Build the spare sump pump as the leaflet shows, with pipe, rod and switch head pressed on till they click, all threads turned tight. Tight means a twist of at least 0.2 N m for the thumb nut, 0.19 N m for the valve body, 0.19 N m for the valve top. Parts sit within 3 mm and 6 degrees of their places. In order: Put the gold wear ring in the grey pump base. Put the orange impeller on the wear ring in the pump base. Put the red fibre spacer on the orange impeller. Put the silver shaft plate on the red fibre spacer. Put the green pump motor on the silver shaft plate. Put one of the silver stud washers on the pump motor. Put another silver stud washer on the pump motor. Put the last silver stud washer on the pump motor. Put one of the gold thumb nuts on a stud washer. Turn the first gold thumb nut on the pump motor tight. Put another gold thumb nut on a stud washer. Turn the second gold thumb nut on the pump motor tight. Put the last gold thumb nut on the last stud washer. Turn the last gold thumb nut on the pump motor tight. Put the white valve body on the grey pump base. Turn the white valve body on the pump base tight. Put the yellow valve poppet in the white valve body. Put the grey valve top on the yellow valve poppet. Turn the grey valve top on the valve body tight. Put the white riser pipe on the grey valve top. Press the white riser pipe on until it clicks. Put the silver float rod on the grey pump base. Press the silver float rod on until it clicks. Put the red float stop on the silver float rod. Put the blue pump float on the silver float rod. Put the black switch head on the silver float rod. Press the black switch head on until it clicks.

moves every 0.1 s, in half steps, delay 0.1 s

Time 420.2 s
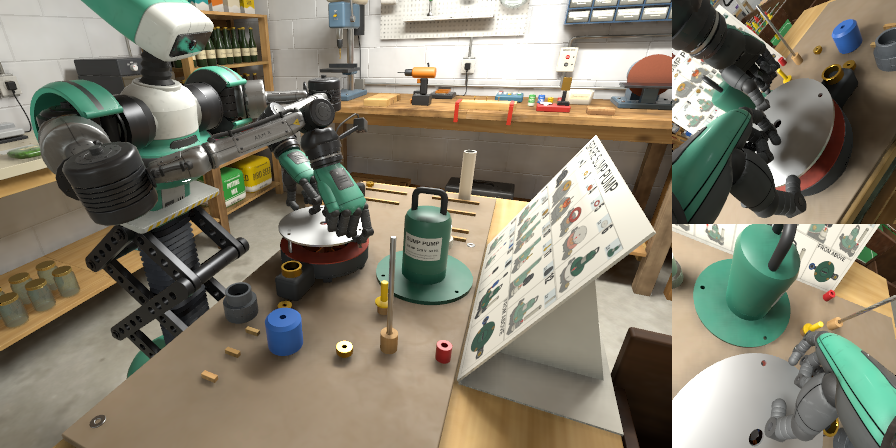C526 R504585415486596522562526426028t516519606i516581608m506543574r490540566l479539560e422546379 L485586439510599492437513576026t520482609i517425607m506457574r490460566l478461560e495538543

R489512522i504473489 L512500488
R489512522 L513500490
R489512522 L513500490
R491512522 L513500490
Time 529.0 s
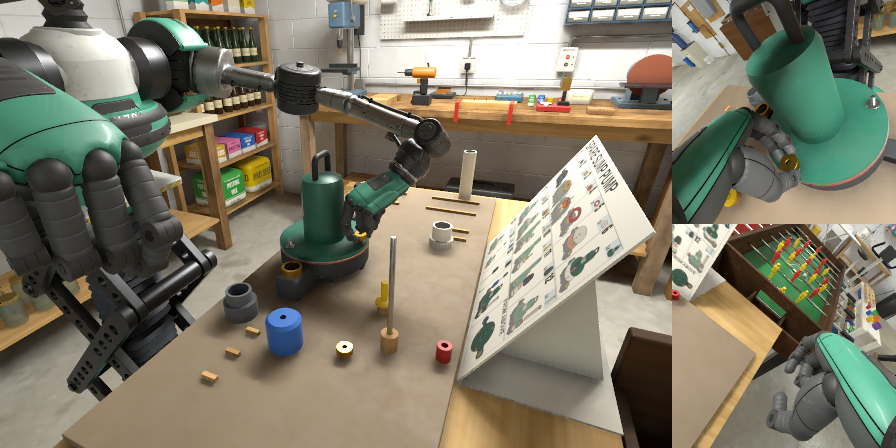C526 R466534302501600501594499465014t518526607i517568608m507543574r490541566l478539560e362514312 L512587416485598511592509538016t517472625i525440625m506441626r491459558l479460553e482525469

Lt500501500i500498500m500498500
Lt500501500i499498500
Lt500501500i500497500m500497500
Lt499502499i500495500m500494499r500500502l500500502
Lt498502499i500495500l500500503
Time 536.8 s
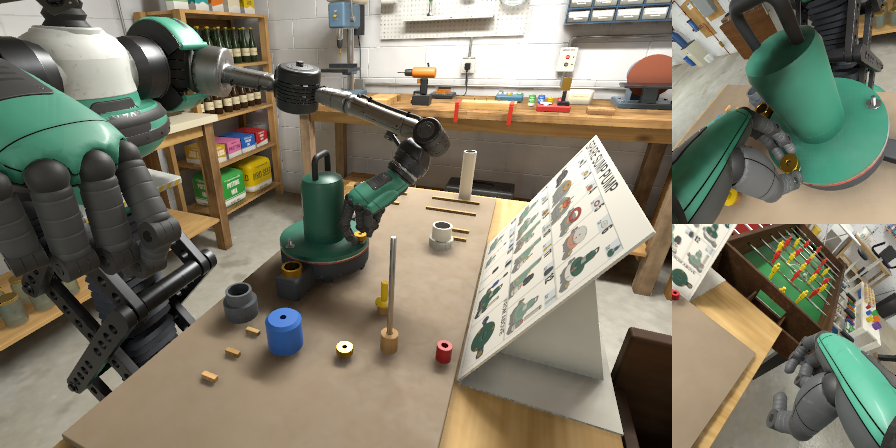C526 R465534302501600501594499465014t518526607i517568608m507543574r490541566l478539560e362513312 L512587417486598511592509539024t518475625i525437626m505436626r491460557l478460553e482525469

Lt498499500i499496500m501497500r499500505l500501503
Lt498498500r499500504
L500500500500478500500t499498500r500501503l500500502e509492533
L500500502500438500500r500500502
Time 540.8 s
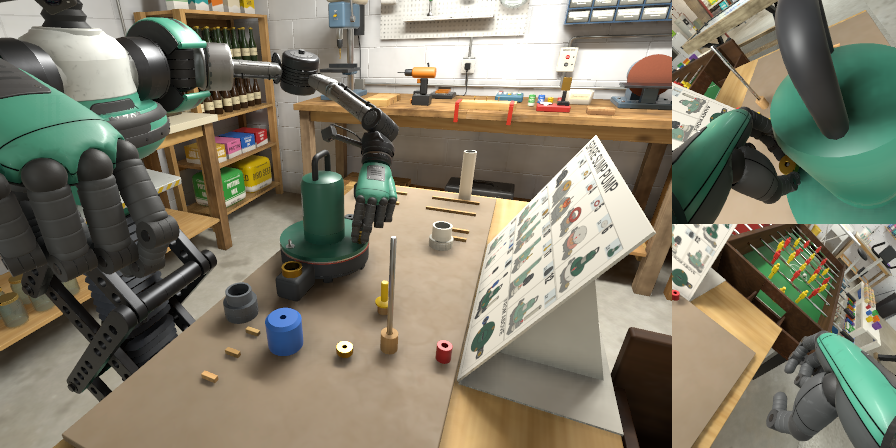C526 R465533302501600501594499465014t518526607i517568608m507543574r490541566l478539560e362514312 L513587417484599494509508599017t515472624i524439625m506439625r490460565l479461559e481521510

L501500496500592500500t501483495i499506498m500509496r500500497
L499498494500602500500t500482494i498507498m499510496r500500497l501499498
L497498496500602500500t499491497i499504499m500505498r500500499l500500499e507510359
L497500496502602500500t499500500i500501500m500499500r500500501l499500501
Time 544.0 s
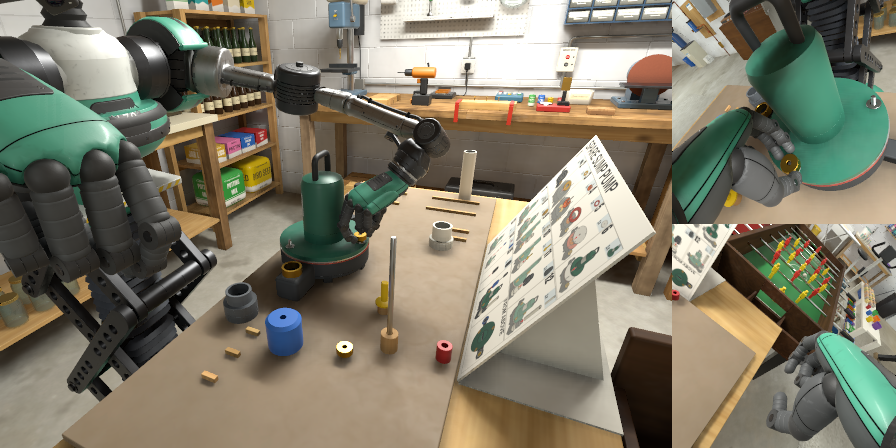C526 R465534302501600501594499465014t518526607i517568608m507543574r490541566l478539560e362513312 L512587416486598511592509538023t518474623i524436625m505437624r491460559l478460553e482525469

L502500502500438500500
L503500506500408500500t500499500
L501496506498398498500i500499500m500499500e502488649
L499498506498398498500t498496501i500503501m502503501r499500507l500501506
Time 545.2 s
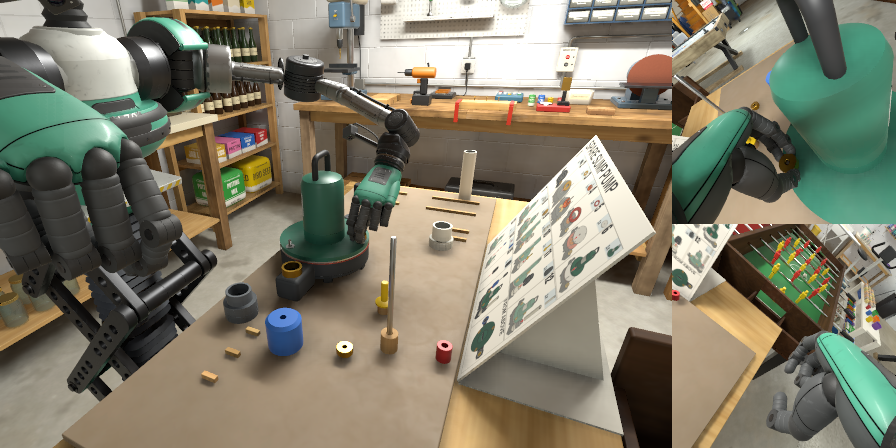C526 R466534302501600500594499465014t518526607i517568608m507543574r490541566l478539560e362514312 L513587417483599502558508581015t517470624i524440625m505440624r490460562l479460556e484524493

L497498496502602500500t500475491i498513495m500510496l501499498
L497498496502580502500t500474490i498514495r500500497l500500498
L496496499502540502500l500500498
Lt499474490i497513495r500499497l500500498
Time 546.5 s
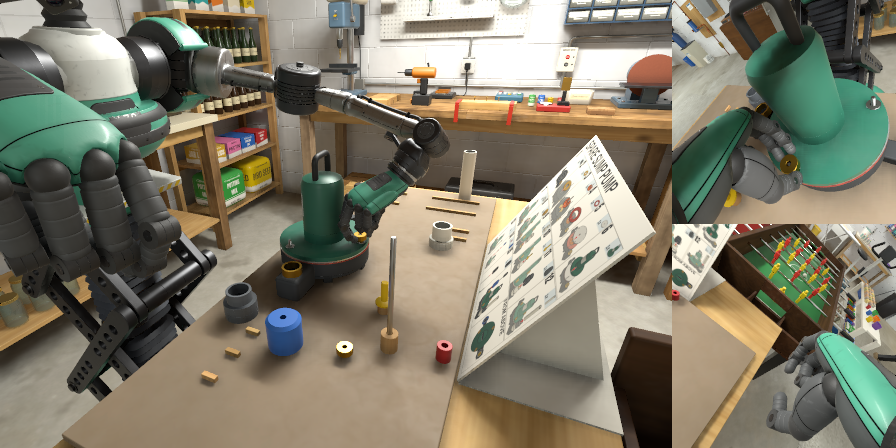C526 R465534302501600501594499465014t518526607i517568608m507543574r490541566l478539560e362514312 L512587417486598511592509538022t518475625i525438625m505438625r490460559l478460553e482525469

Lt500502499
hold
Lt499499500i500497500m500498500r500500502l500500502
L502500502500478500500t498498500m501497500e507492533
L502502502500438498500i499498500r500499504
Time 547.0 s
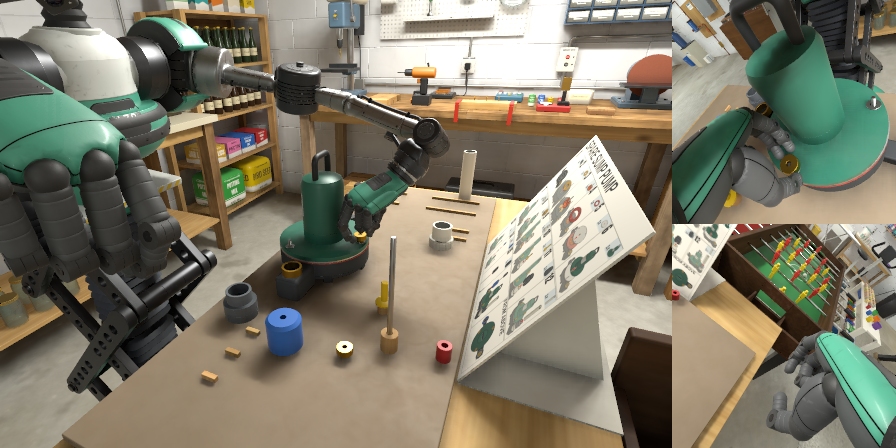C526 R465534302501600501594499465014t518526607i517568608m507543574r490541566l478539560e362514312 L512587416486598511591509540026t517476624i525434625m505435625r490460560l478460554e483525472

L503500504500410498500r500500504l500500502
L503498504498398500500r500499503e501490643
L501498504496396501500t499501500i500505500m500504500r500500504l501501504
L498498502498398498500
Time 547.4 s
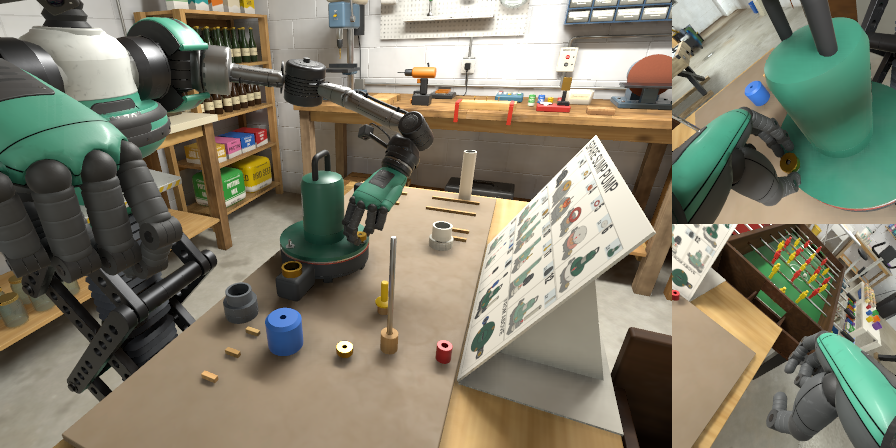C526 R466533302501600501594499465014t518526607i517568608m507543574r490541566l478539560e362513312 L513587417483599501548507588026t516474624i524433625m506433625r490460564l478460557e483523500

L496496501498420500500i500505500m500504501e481480586
L498496500496458501500i500505500m500504501
L500500500498508500500i500505500m500504500
L502502498500560500500i500505500m500505500e515514441
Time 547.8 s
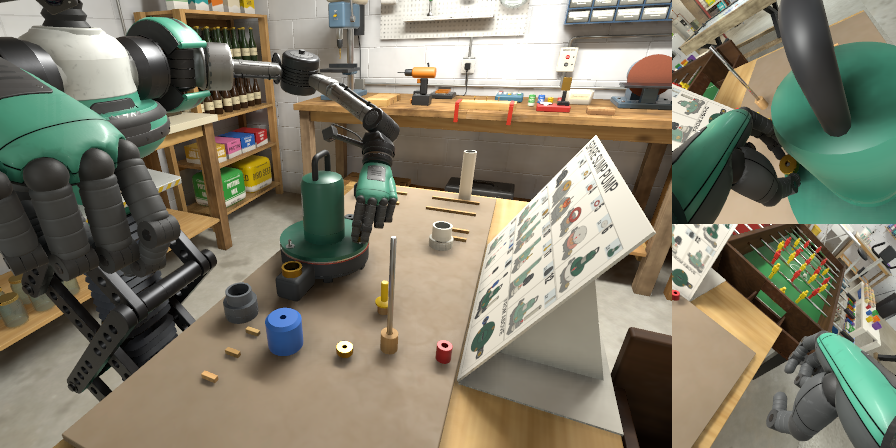C526 R465533302501600501594499465014t518526607i517568608m507543574r490541566l478539560e362513312 L513587417485599493505508600022t515476624i524439626m506438626r490460566l479461559e481521510

L499502496500592500500t500497500i499502499m500502499r500500499
L499500496500602500500t501488498i498506498m500505498r500500498l500500498
L498500498502604500500t502478494i498510495m499508495r500500497
L496498501502604500500t502474491i498514494m499511494r500500497l501500497e491502346
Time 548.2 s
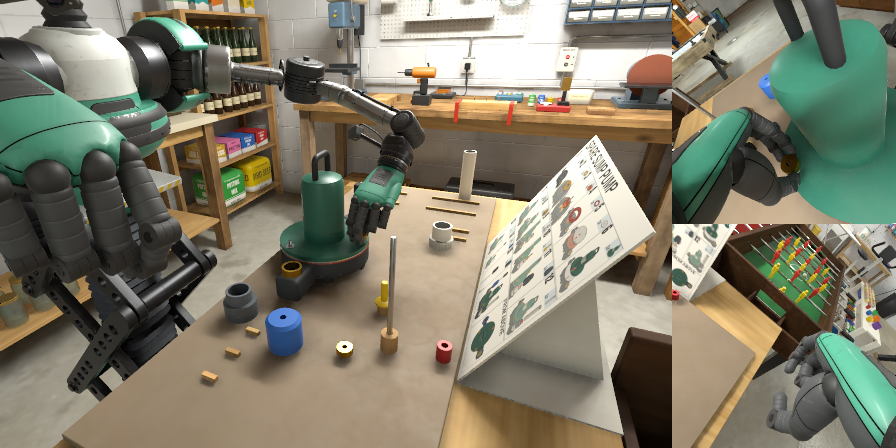C526 R465534302501600501594499465014t518526607i517568608m507543574r490541566l478539560e362514312 L513587416483599502558509581018t515474624i524440626m506441625r490460566l479461559e484524493

L496496501502580502500r500500497
L498496500502538500500t502475491i497516495m500512495r500500497l501499497
Lr500500497
Lt502474491r500500497l500500498
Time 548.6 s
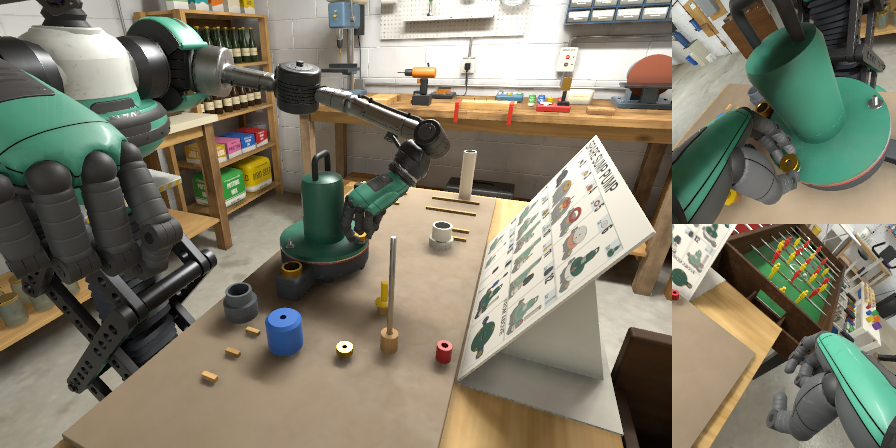C526 R466534302501600501594499465014t518526607i517568608m507543574r490541566l478539560e362513312 L512587416486598511592509538015t515472624i525441625m506443624r490460561l479460555e482525469

Lr500500497l500500498
Lt502486496i498507497m500506497r500500499l500500499
Lt501500500i500499500m500501500r500500501l500500501
L500498502500500500500t501501500i500499500m500499500
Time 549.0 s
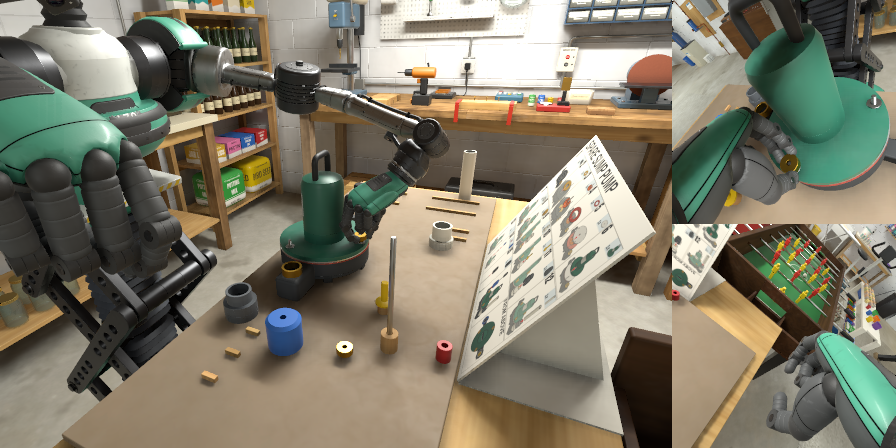C526 R465534302501600501594499465014t518526607i517568608m507543574r490541566l478539560e362513312 L512587416486598511592509539015t514472624i524441626m506442625r491460559l479460553e482525469

Lt501501500i500499500m500499500
Lt501501500i500498500m500498500r500500501
Lt500502500i500497500m500498500
Lt500504499i500496499m500496499
Lt500503500m500496499
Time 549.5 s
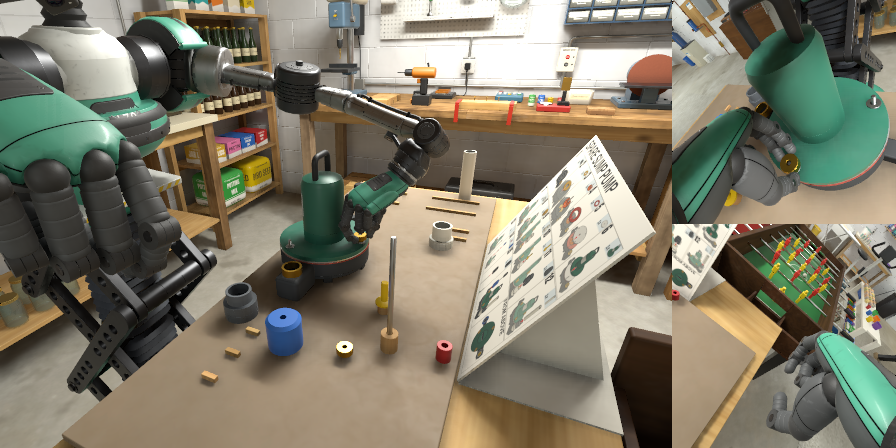C526 R465534302501600501594499465014t518526607i517568608m507543574r490541566l478539560e362513312 L512587417486598511592509539022t515475624i525437626m506439625r491460561l479460555e482525469

Lt501500500
Lt500497500i500496500m500497500r500500502l500500502
L500500500500478500500t500497500i499497500m500497501r500500503
L502500502500438500500r499499503
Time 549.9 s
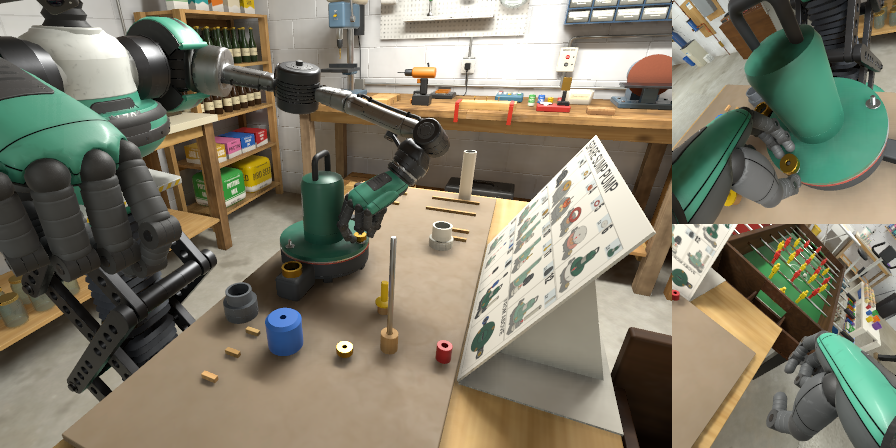C526 R465534302501600501594499465014t518526607i517568608m507543574r490541566l478539560e362513312 L512587416486598511591509540026t515475624i525433625m506435624r491460562l479461556e483525472

L503500504498410500500t500499501i499500500r500500502l500500502e515494637
L503498506498400500500r500500502
L501498504498398500500t500496500i500504500m500504500r500500502l500500503
L498498502498398498500t500495500e480478622
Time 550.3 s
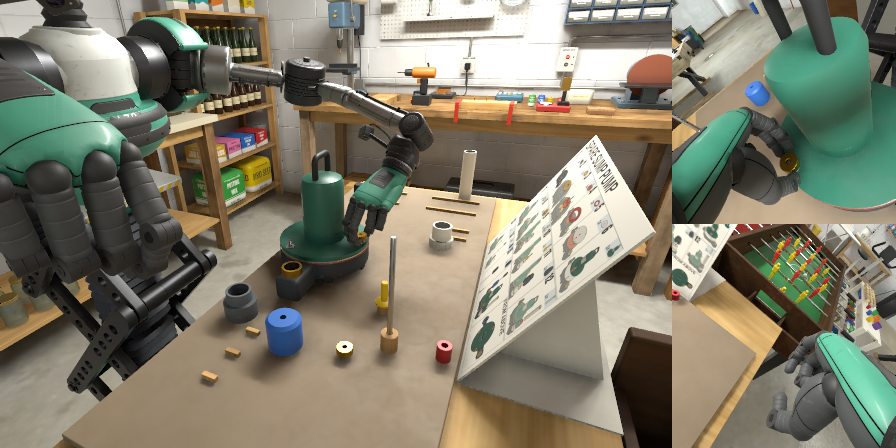C526 R466534302501600501594499465014t518526607i517568608m507543574r490541566l478539560e362514312 L513587417483598501548508587026t515474625i524433625m506433625r490460565l478461558e483523500

L496496501496418499500t500495500i500504500m500505500
L496496501496458501500t500501500i500504500m500505500
L498500498498510500500i500504500m500504500
L499500496500560500500i500504500m500499500
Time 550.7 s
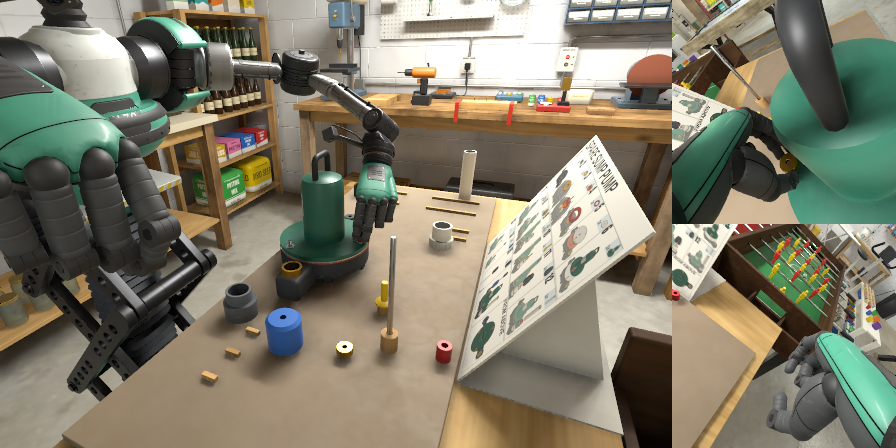C526 R465533302501600501594499465014t518526607i517568608m507543574r490541566l478539560e362513312 L513587417485599492505509600020t514473625i524438625m506438625r490460566l478461560e481521510

L499502496502592500500t501492498i500501499m500502499e521518400
L499500496502602502500t502482495i499506498m500507497r500500498l501500498
L500498498502602502500t503473491i498510496m499513494r500500497
L498498498500602500500t501472490i498513496m499514494l501500497
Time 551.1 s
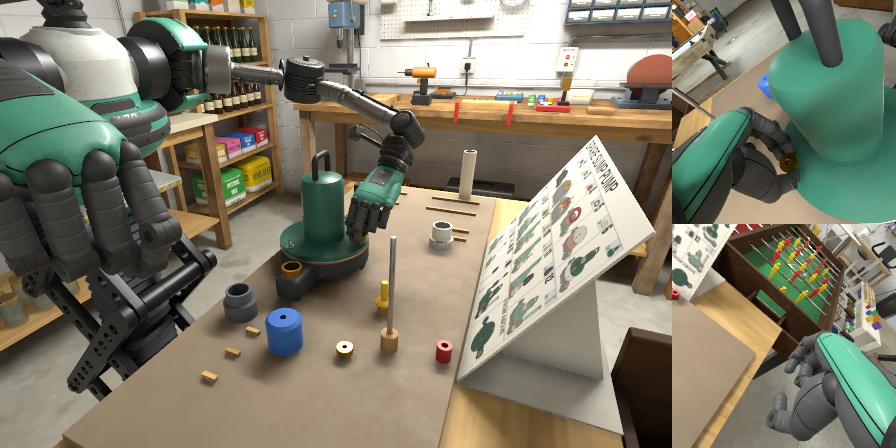C526 R465534302501600501594499465014t518526607i517568608m507543574r490541566l478539560e362514312 L513587417483598504565509575017t516471624i524439625m506439625r490460565l479461559e484525485

L495496497500580500500i498513495r500500497
L496496499502540500500r500500497l501500498
Lr500500497l500500498
Lt500472489i497511496r500500497l500500498
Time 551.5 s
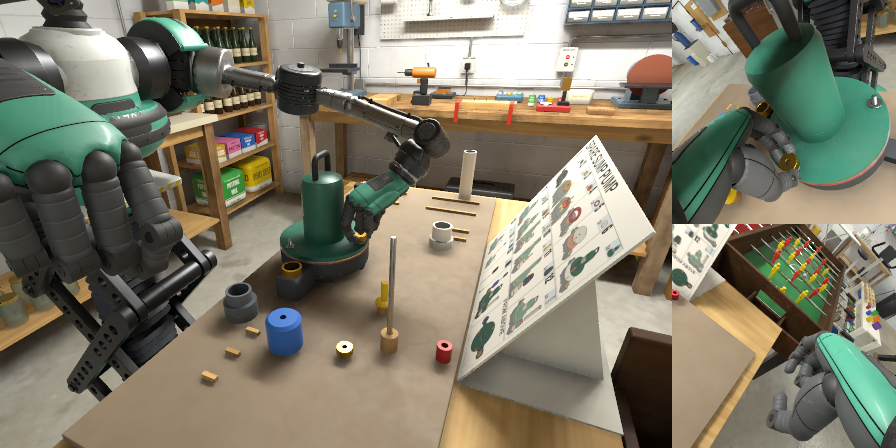C526 R466534302501600501594499465014t518526607i517568608m507543574r490541566l478539560e362514312 L512587417486598510592509538015t517470624i524440625m505441625r490460562l479460556e482526470

hold
Lt500486496i499506498m500506497r500500499
Lt501500500i501500500m500501500r500500501l500500501
Lt500501500i501499500m500499500
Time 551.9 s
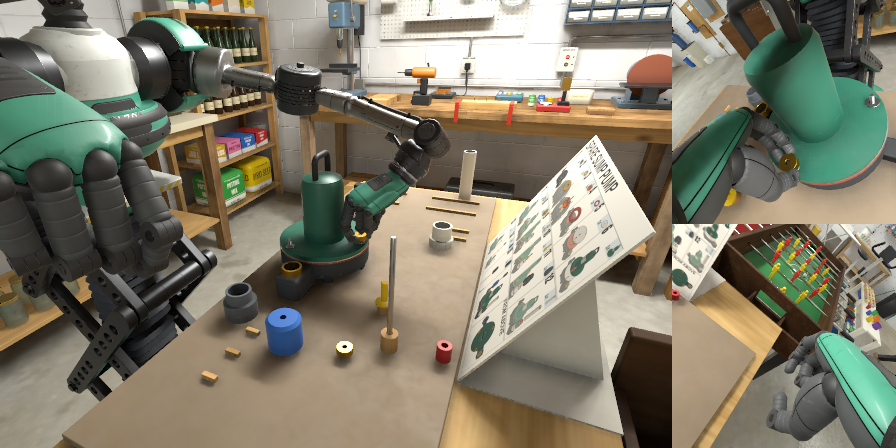C526 R465534302501600501594499465014t518526607i517568608m507543574r490541566l478539560e362514312 L512587417486598510592509538016t516472625i524440625m505440625r490460560l479460555e482526469

L500498500t500501500i500498500m500498500
Lt500501500i500498500m500498500
Lt500502500i500497500m500497500
Lt500503500i500497500m500497500
hold
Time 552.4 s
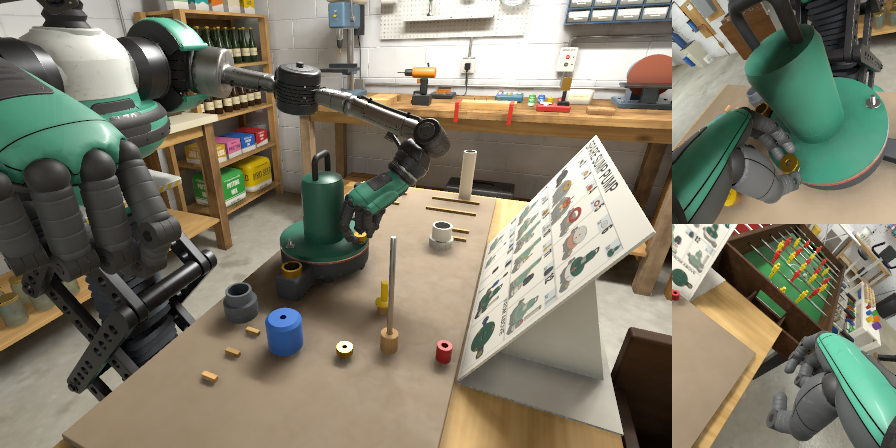C526 R465534302501600501594499465014t518526607i517568608m507543574r490541566l478539560e362514312 L512587417486598511592509538024t516475625i524436625m505436625r490460561l479460555e482526469

Lt499500500i500498500m500497500r500500502l500500502
Lt499498500i500498500m501497500r500500503
L500500502500478500500r500499503e509492533
L502500502500438500500r500500502l500500502
L503500504500408500500i499499500r500500502
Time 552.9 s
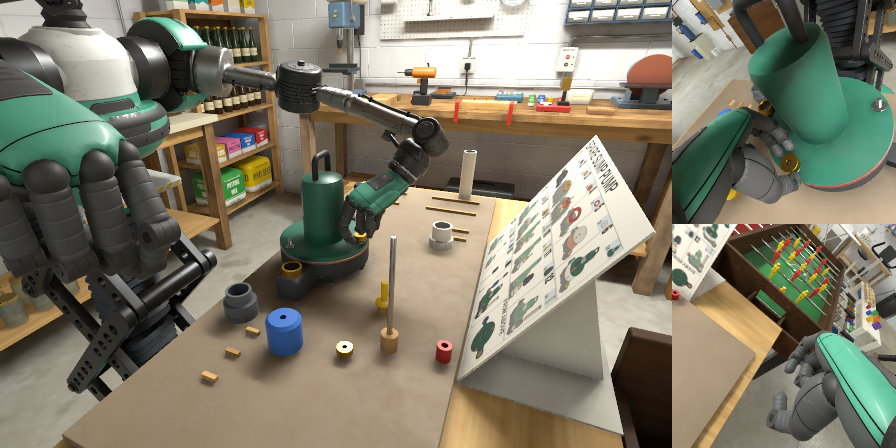C526 R465534301501600501594499465014t518526607i517568608m507543574r490541566l478539560e362514312 L513587416485598508582508556026t516474625i524433625m506433625r490460564l478460558e484525478

L501498504498398500500e502490647
L499498504498398498500t499494499i500504500m500505500r500500502l501500501
L498498502498398498500i500504500
L498496500496420501500t500494500e479478588
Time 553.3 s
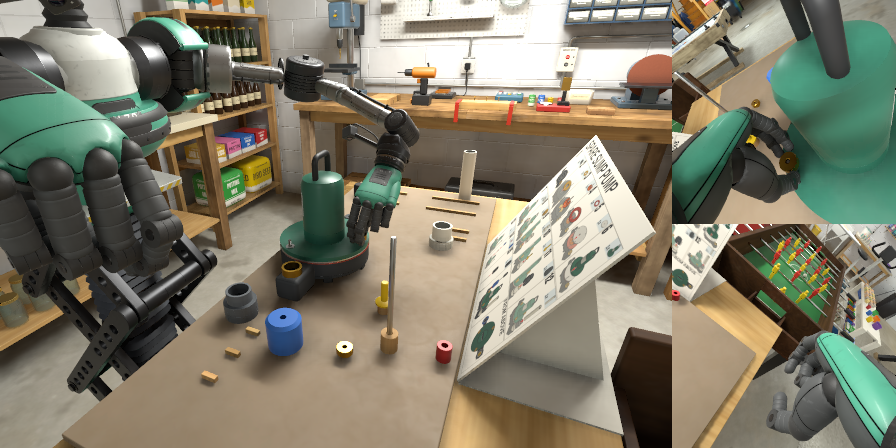C526 R465534302501600501594499465014t518526607i517568608m507543574r490541566l478539560e362514312 L513588417484599497521507597020t514471624i524436625m506436625r491460566l479461559e482522507

L498496498496458501500t501501500i500504500m500505500
L498498498498508500500i500499500m500505500
L499500496500560500500m500505500
L499500496500592500500t501490498i499502499m500502498r500500499
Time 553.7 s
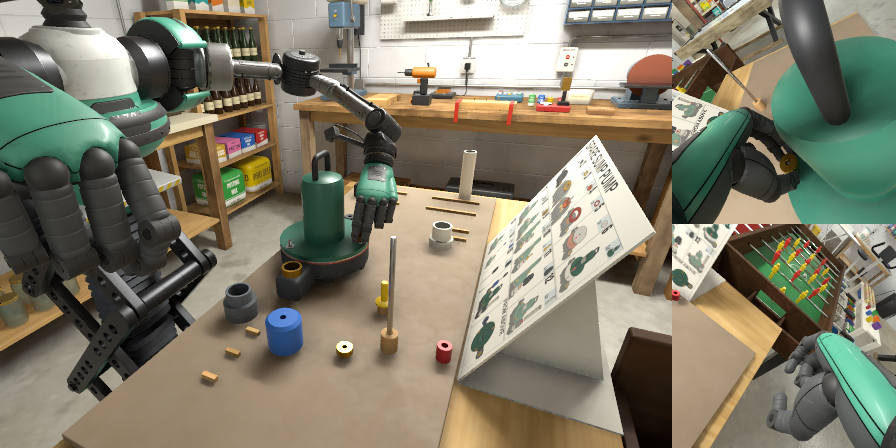C526 R465533302501600501594499465014t518526607i517568608m507543574r490541566l478539560e362513312 L513587417484599496524508597020t515473625i524436625m506440626r491460566l479461559e482522506

L497500496500602502500t501480495i499508498m500506497r500500497l500500498e517514372
L496500499502604502500t502470489i498513496m500509494
L495500497502604500500t502470489i498513496m500511495r500500497l500500497
L493498497502580500500t501472489m500512494r500500497
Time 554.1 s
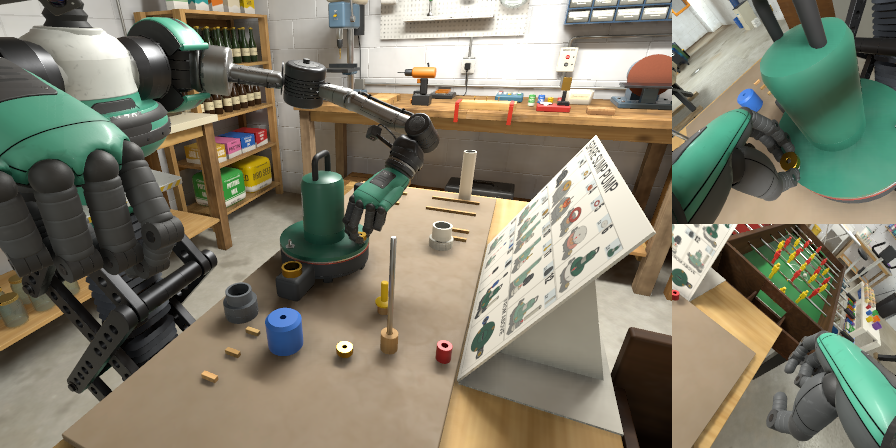C526 R466534302501600500594499465014t518526607i517568608m507543574r490541566l478539560e362514312 L513587417484598508584509553015t517469624i524437625m506441624r491460563l479460557e484525477

L494498499502538500500i498514495l501500498
Lm500510495r499500497l501499498
Li498512496r499500497l500499498
L496498503
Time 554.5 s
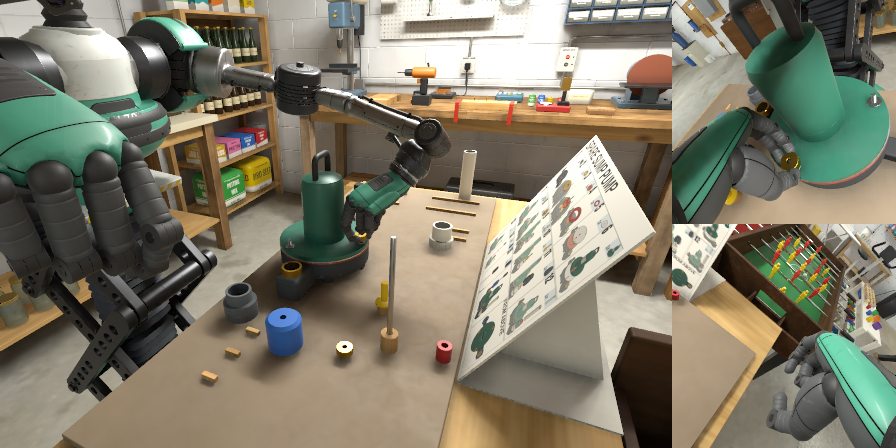C526 R466534302501600501594499465014t518526607i517568608m507543574r490541566l478539560e362514312 L513587416486598510592509539015t517470625i524438625m506442624r490460560l479460554e482525469

Lt499471489r500499497l500500498
hold
Lt499485495i499506498m500505498r500500499
Lt501500500i500501500m500501500r500501501l500500501
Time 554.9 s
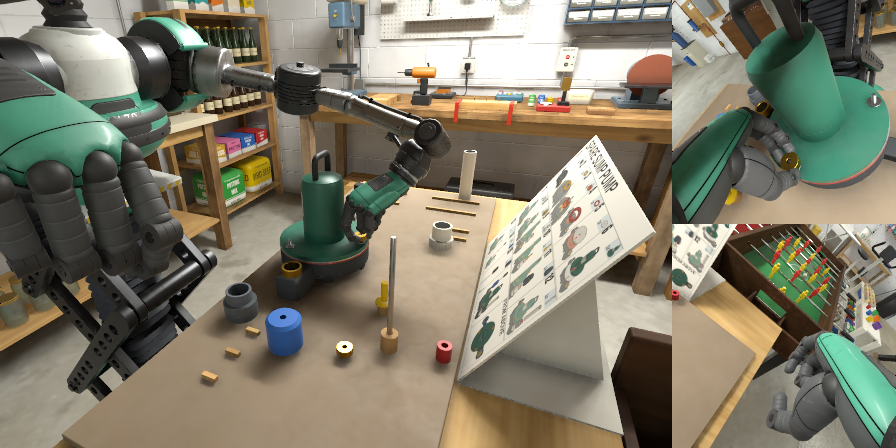C526 R466534302501600501594499465014t518526607i517568608m507543574r490541566l478539560e362514312 L513587416486598511592509539015t517470625i524438625m506441624r490459558l479460553e482525469

Lt500501500i500499500m500499500
Lt500501500i500498500m500498500r500500501
Lt500500499i500497500m500497500
Lt500501499i500497500m500497500
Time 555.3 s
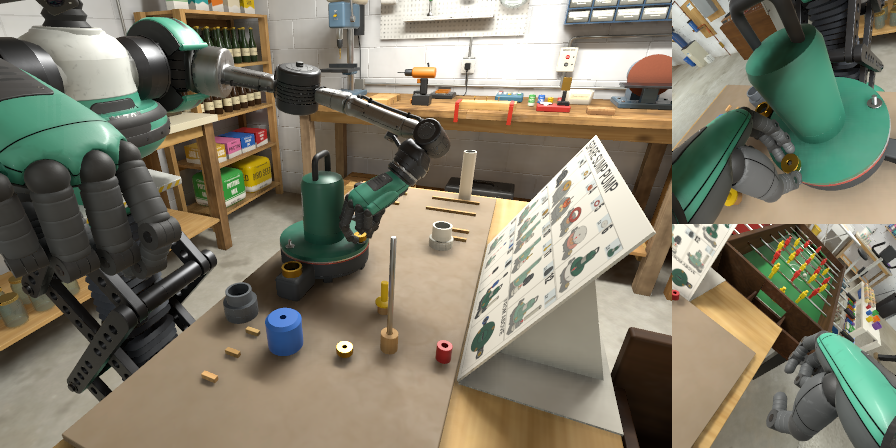C526 R465534302501600501594499465014t518526607i517568608m507543574r490541566l478539560e362514312 L512587416486598511592509539021t517474625i524436625m506439625r490460559l478460554e482525469

L500500502500500500500t500502500m500496500
Lt501502500
L500500502500478500500t500501500m500497500r500500502l500500501
L500500502500438498500t499499500i500499500m500498500r500500503l500500502e521492596
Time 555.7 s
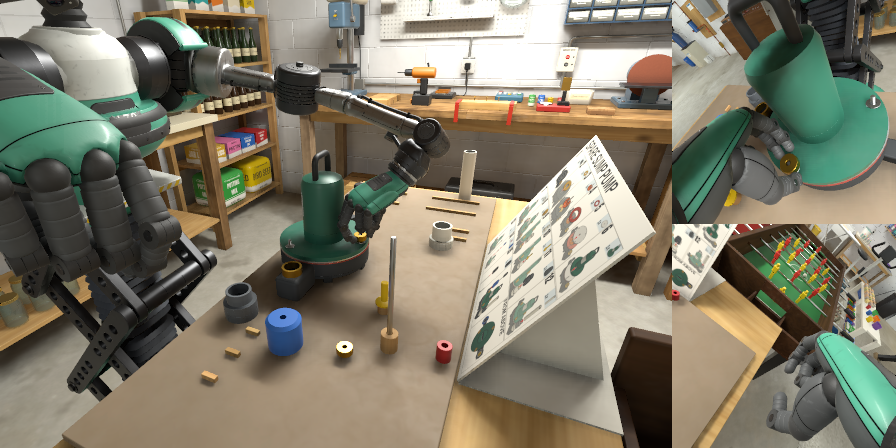C526 R465534302501600501594499465014t518526607i517568608m507543574r490541566l478539560e362514312 L512587416485598510589509544026t517476625i524434625m506435625r490460559l478460554e483525472

L503500504500408498500m500498501r500500504
L501498506498398500500t498498500r500499503l500500502
L501498506498398500500t499494500i500504501m500504501r500500504l501501504e488486637
L501496504498398498500t499494500m500505500
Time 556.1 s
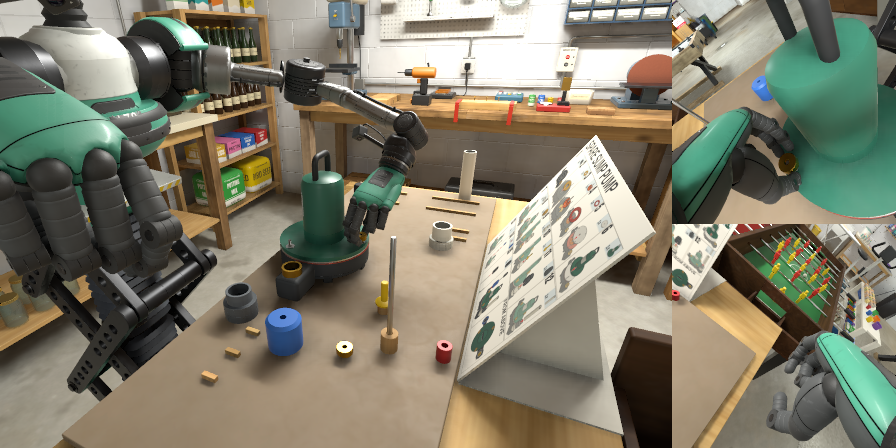C526 R465534302501600501594499465014t518526607i517568608m507543574r490541566l478539560e362514312 L513587417483599499539507592024t515473625i524434625m506434626r490460564l478460557e483523501

L498496500496420501500t500494500i500505500m500506500
L498496498496458501500t500500499i500507499m500501499
L500498498498508500500t501493498i499504499m500503499e503498491
L500500498500560500500t503481494i499507497m500507496r500499498l500500498e515510441
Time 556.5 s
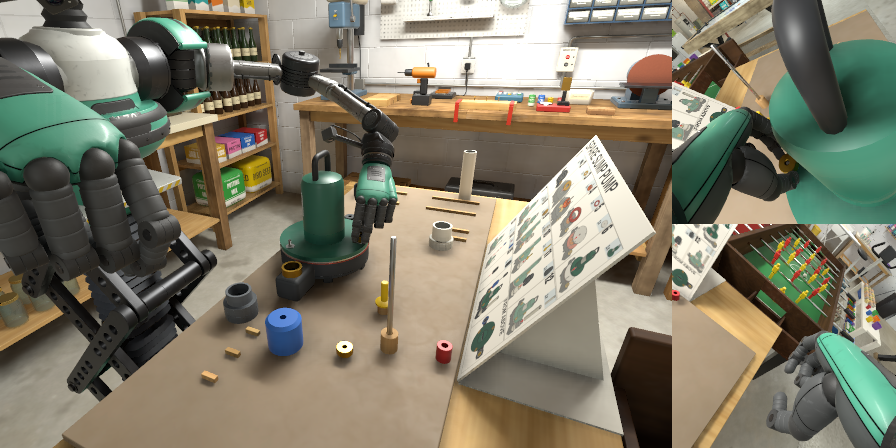C526 R465533302501600501594499465014t518526607i517568608m507543574r490541566l478539560e362514312 L513587417484599493509508599018t514472624i524439626m506437625r490460566l479461559e481521510

L499500496500592500500t504472491i498511496m500512495r500500497
L499500496500602500500t502477493i498510497m500510496l501500497
L497498496502604500500t499475491i498511496m500510496r500500497
L495498497502604500500t496474489i497513495m499511495r500500497l501499498e491502346
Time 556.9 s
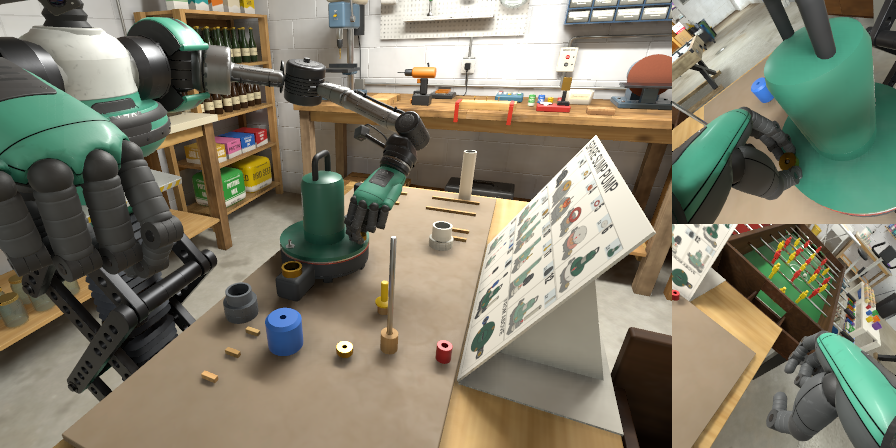C526 R466534302501600500594499465014t518526607i517568608m507543574r490541566l478539560e362513312 L513587417484599505572509569014t520469624i524439626m506439625r490460563l479461556e484525486

L493498497502580502500t495473489i498514495r500500497l500500498
L496496499502540502500r500500497l500500498
Lt494472489l500500498
Lt493472488m501508496r500499497l500499498
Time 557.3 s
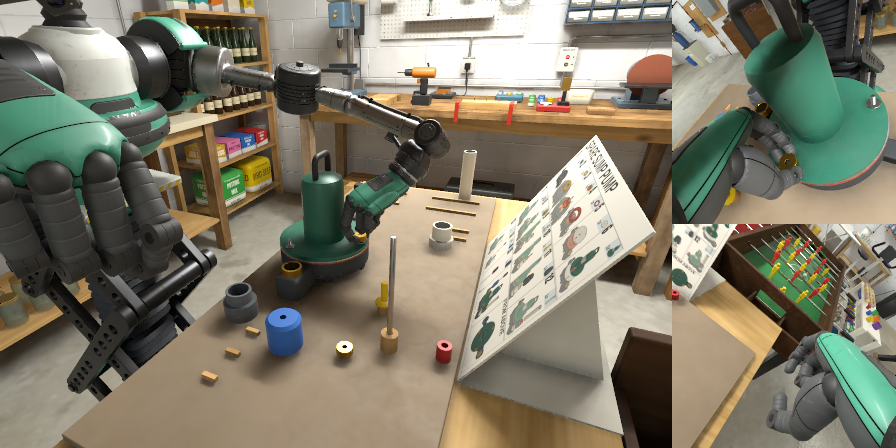C526 R466534302501600501594499465014t518526607i517568608m507543574r490541566l478539560e362513312 L512588417485598511592510539013t521469625i524440625m505441624r491460559l479460554e482525469

hold
Lt496485495i499506498m500505498r500500499
Lt501500500i499500500m499501500r500501501l500501501
Lt501501500i500499500m499500500
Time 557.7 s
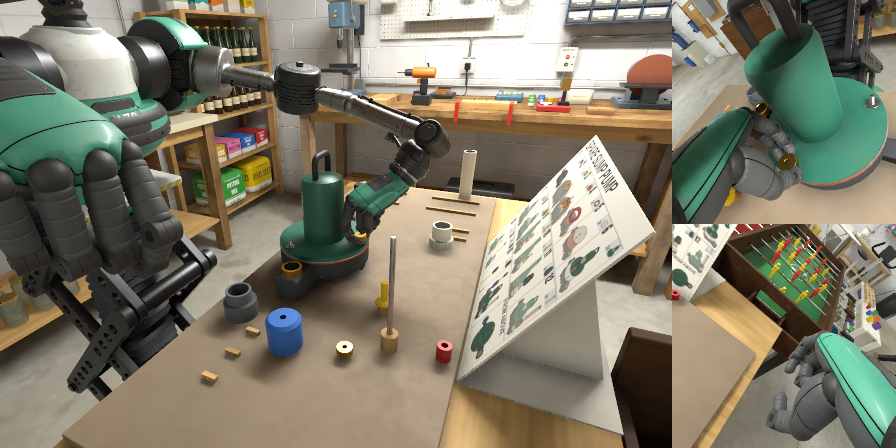C526 R466534302501600501594499465014t518526607i517568608m507543574r490541566l478539560e362513312 L512587417485598511592509539015t520470625i524440625m505440624r491460558l479460553e482525469

L498498500500500498500t501501500i500498500m500499500r500500501
Lt500501500i500498500m500498500
Lt500501500i500497500m500497500
Lt497502499i500495500m500495500r500500502l500500502
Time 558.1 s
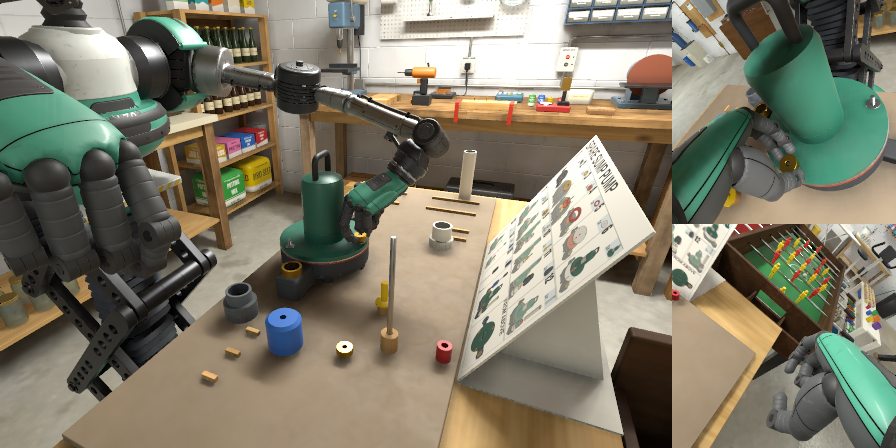C526 R465534302501600501594499465014t518526607i517568608m507543574r490541566l478539560e362513312 L512587417486598511592509538020t521473625i524437625m505438624r491460559l479460554e482525470

Lt495502499m501495500r500501503
Lt495501500m501496501r499499504
Lt497500500m501498501r499499504l500500502
L500500500500482500500t498499500
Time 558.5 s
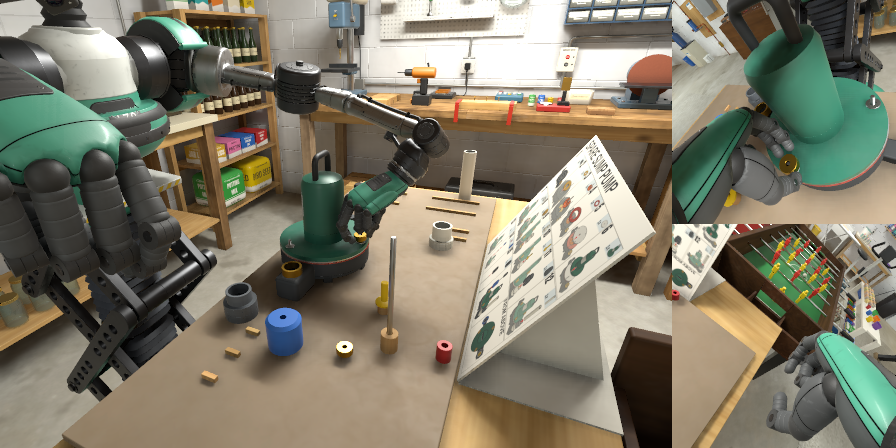C526 R465534302501600501594499465014t518526607i517568608m507543574r490541566l478539560e362513312 L512587417486598511592509539027t516475625i524433625m506433625r490460563l478460556e482525470

L502500500500450500500r500500502l500500502
L503500504500428500500r500500502e514494609
L501498504498420500500t499499500l500500502
L498496502498436500500t500495500i500505500m500505500l501501502
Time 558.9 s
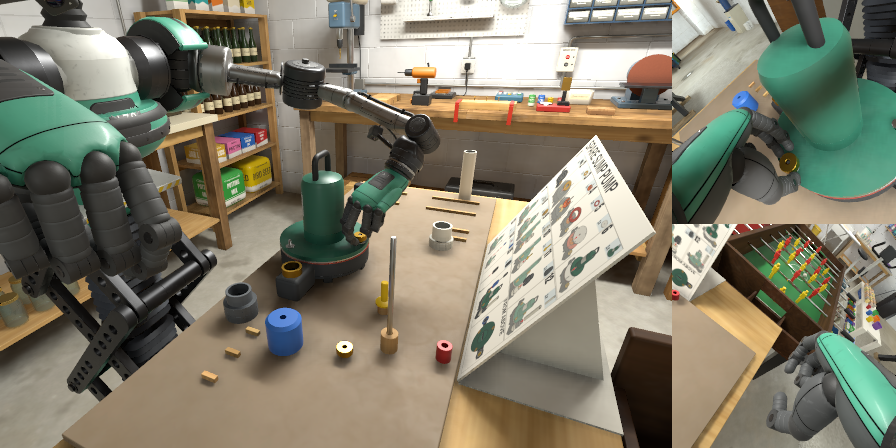C526 R465534302501600501594499465014t518526607i517568608m507543574r490541566l478539560e362514312 L513587417483598504565508576026t515474624i524433625m506433625r490460566l478460558e484524489

L498498500498468500500
Lt500498500i500505500m500505500
L500500498t500501500i500505500m500505500
Li500505500m500505500
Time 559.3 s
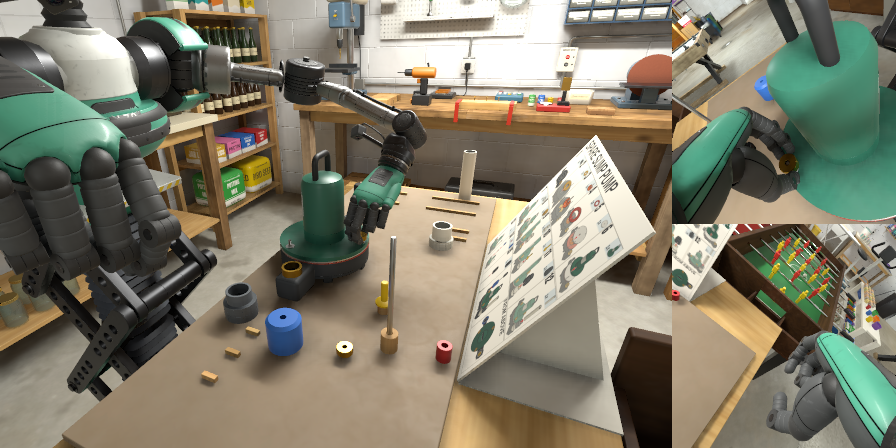C526 R465534302501600501594499465014t518526607i517568608m507543574r490541566l478539560e362513312 L513587417483598501554508584020t515473625i524438626m506438626r490460566l479461559e484524495

Li500501500m500505500
Lt501491498i499503499m500503498
Lt502478494i498509497m500508496r500500498l500499498
Lt503473491i498512495m500510494r500500497l501500497
Ll501500497
